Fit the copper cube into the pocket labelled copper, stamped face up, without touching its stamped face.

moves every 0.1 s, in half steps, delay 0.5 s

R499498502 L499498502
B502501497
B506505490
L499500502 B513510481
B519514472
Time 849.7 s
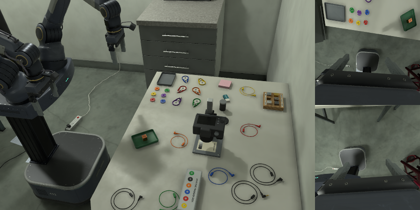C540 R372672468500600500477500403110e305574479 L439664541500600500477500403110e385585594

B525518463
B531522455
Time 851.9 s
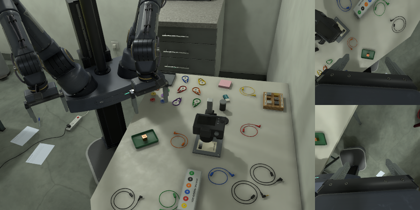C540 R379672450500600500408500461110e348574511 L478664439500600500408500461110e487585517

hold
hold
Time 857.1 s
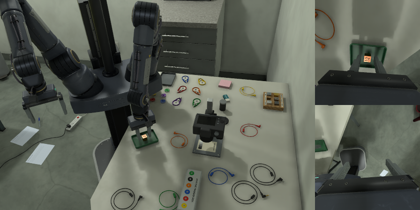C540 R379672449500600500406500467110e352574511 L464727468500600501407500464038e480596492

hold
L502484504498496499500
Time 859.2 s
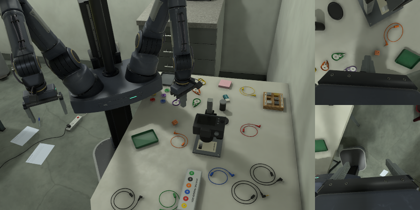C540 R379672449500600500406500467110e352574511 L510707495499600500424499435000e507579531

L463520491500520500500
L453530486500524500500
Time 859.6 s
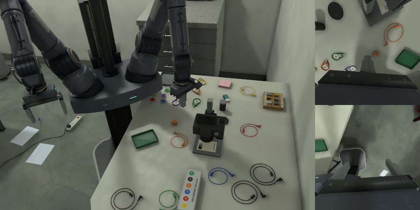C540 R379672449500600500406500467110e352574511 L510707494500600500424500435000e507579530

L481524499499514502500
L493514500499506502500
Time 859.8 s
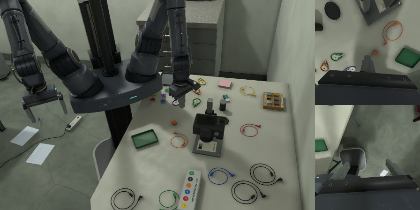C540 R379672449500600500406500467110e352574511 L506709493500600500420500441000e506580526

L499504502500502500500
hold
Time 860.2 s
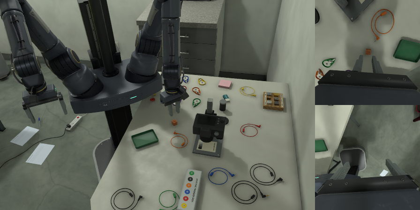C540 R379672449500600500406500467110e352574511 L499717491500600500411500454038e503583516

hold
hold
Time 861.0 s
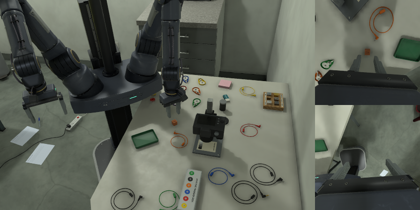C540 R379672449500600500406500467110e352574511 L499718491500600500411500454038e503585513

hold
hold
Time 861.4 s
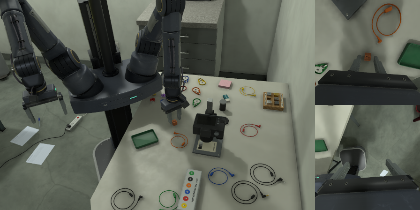C540 R379672449500600500406500467110e352574511 L499727490500600500413500450038e502591503

hold
hold
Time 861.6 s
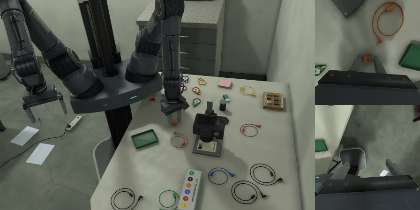C540 R379672449500600500406500467110e352574511 L499728490500600500414500450038e501592502

L500498503
hold
hold
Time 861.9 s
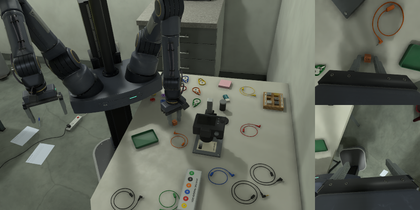C540 R379672449500600500406500467110e352574511 L500728490500600500414500450038e501592502

hold
hold
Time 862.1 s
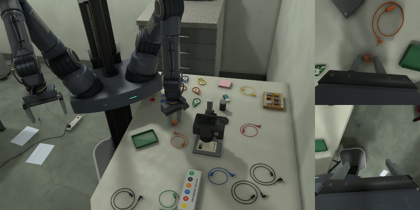C540 R379672449500600500406500467110e352574511 L500728490500600500414500450038e501592502

hold
hold
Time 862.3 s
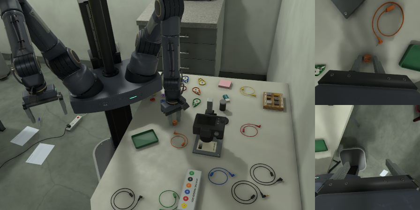C540 R379672449500600500406500467110e352574511 L500728490500600500414500450020e501592502

L500484503499496502500
L503468502499492502500
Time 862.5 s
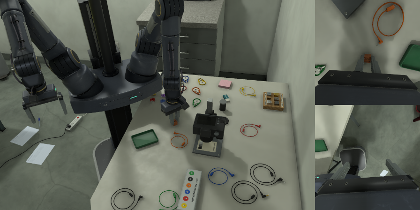C540 R379672449500600500406500467110e352574511 L500728490500600500414500450019e501592502

L511450505500488500500
L524436507500486500500
L547432514500484500500
L571438518500484500500
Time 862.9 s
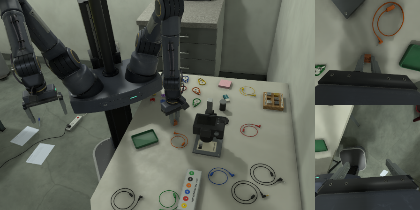C540 R379672449500600500406500467110e352574511 L500726490500600499415500448019e502591503

L588454521500486500500
L596474524500486500500
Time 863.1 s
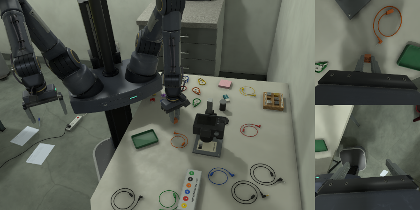C540 R379672449500600500406500467110e352574511 L501720491500600499417500444019e503587509

L602486526501484498500
L600494524501484498500
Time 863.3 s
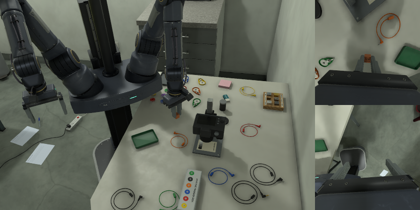C540 R379672449500600500406500467110e352574511 L505714492500600499420500440019e506582520

L604498527501484498500
L604500527500484500500
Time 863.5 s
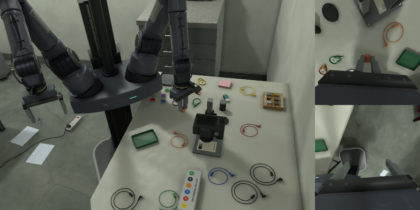C540 R379672449500600500406500467110e352574511 L515709494500600499423499436019e510580529

L604498527500484500500
L600498524500486500500
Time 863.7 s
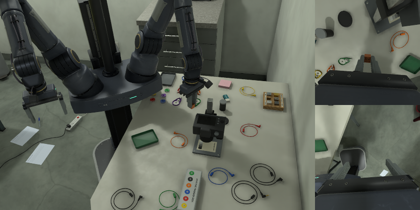C540 R379672449500600500406500467110e352574511 L526707497500600499427499431019e513581534

L602498526501486498500
L602498526500484497500
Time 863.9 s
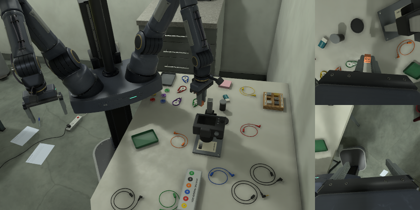C540 R379672449500600500406500467110e352574511 L537707500500600500432500427019e517582536

L602498526500484497500
L599498526500484500500
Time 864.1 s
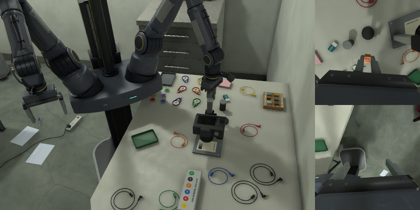C540 R379672449500600500406500467110e352574511 L549707503499600500436499423019e520584537

L602498526500484500500
L602498526498484499500
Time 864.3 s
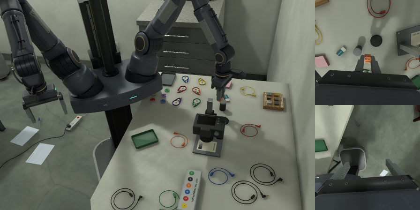C540 R379672449500600500406500467110e352574511 L563707506499600500442500419019e524587537

L602500526500484497500
L602502526501484498500
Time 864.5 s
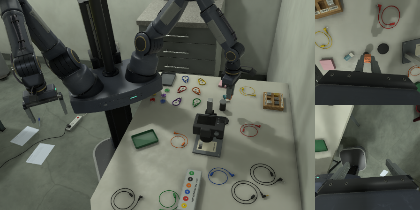C540 R379672449500600500406500467110e352574511 L575707509500600500447500415019e528590537

L600506524501486498500
L596512524498486499500
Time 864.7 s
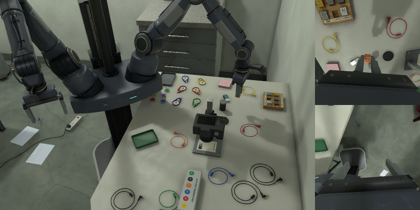C540 R379672449500600500406500467110e352574511 L586707512499600500453499412019e533594537

L581520521498486499500
L562526517501488498500
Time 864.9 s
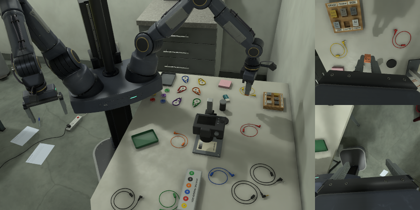C540 R379672449500600500406500467110e352574511 L595707514500600500457499410019e538600536

L536526508501490498500
L517524504500494497500
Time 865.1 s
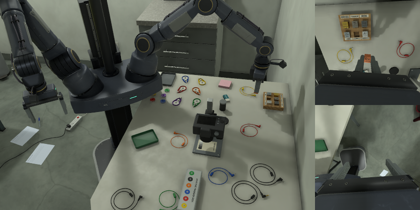C540 R379672449500600500406500467110e352574511 L606708517499600500462500408019e543607536

L505514503
hold
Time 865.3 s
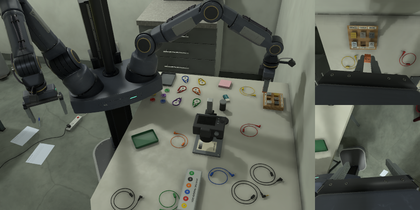C540 R379672449500600500406500467110e352574511 L615711519499600500467499406019e548616536

hold
L497496500
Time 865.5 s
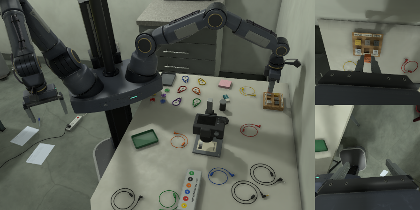C540 R379672449500600500406500467110e352574511 L620714520499600500471500404019e551622536

hold
hold
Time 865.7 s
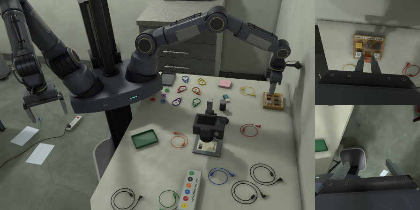C540 R379672449500600500406500467110e352574511 L621716520500600500471500404019e552623536

L497496500
L496494499
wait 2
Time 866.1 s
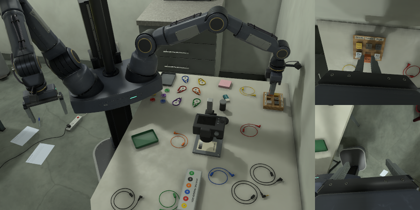C540 R379672449500600500406500467110e352574511 L621716520500600500471500404019e552623536

hold
hold
hold
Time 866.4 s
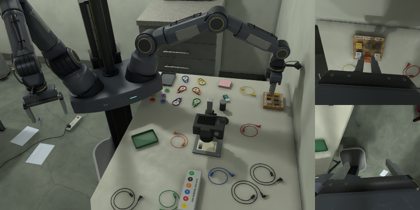C540 R379672449500600500406500467110e352574511 L621716520500600500471500404019e551623536

hold
L494510501505500493500
L493520500508500486500
L494520501506500485500
L496518502505500489500
L496514502503500495500
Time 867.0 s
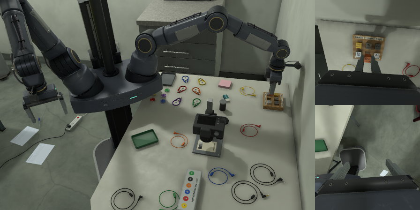C540 R379672449500600500406500467110e352574511 L621716520500600500471500404019e551623536

L497510500
L499506502
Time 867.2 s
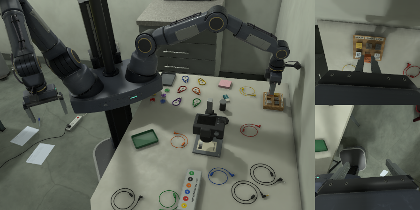C540 R379672449500600500406500467110e352574511 L620718520503600502471503404019e550621534

L499504502
L496502499
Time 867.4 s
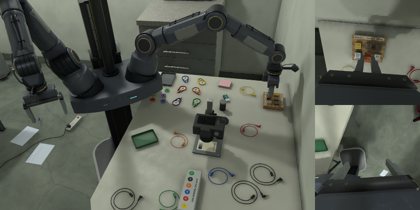C540 R379672449500600500406500467110e352574511 L620720520509599504472507404019e549620533

L494502498
L496502499497500505500
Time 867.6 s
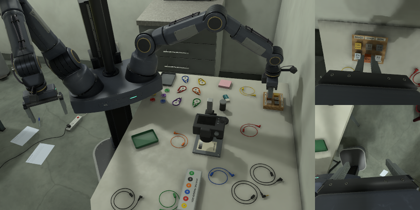C540 R379672449500600500406500467110e352574511 L620722520510599505472508404019e550621532

L499504502495500511500
L500506503492500514500
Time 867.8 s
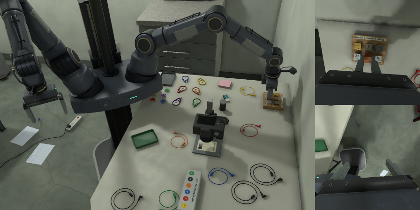C540 R379672449500600500406500467110e352574511 L620723520510599505472508404019e550621532

L500506503494500513500
L500504500495500507500
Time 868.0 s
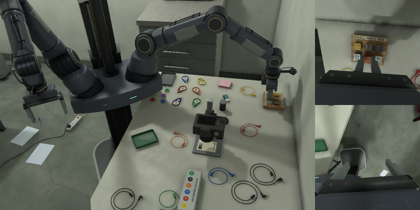C540 R379672449500600500406500467110e352574511 L619723520510599505472508404019e550621532

L499502502
hold
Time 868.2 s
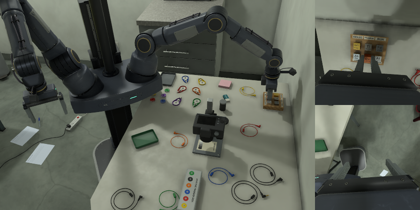C540 R379672449500600500406500467110e352574511 L619724520508600504472506404019e551624533

L499498502
hold
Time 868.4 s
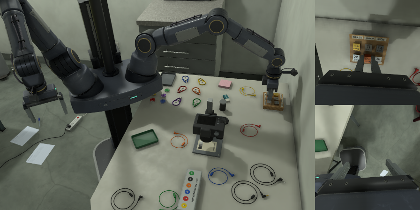C540 R379672449500600500406500467110e352574511 L620725520502600501471502404019e553627535

hold
L497498500500500500510
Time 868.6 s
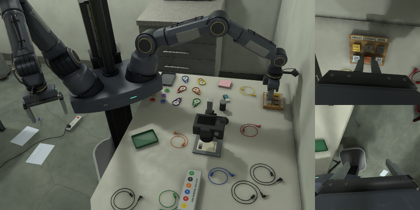C540 R379672449500600500406500467110e352574511 L620725520500600500471500404019e553628535

L497498500500500500506
hold
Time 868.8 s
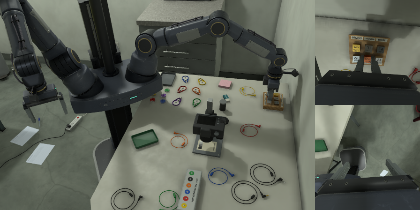C540 R379672449500600500406500467110e352574511 L620726520500600500471500404019e553628535

hold
L499492502
L499482502
L499466502
